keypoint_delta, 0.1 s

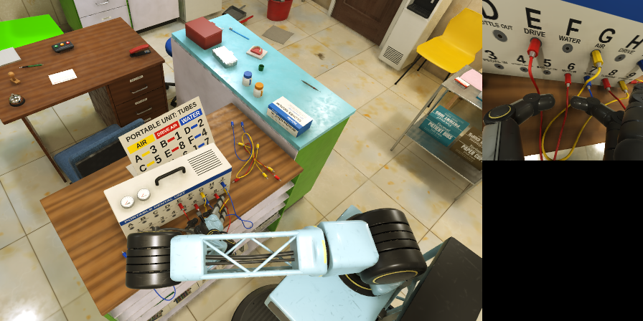R -61 1241 597, -34 60 72, 83 -16 53, 25, tips 0 -25 158, 30 123 158, 0 23 160, -30 115 165. Base. Camera 1303, 8 80 59, 100 -9 0

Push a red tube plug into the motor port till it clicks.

R489461473497501498505499503t500500500i500502498m500501500r500510491
